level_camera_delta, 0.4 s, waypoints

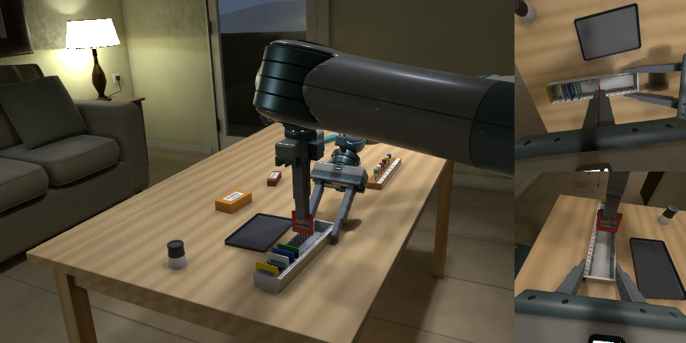R 120 505 1005, -40 68 -62, -84 0 54, 62. L 73 424 935, 0 100 0, 54 0 84, 1. Camera 1289, -2 33 94, 100 6 0

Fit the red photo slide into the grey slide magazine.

R500500500500500500492 L501514501501500500499
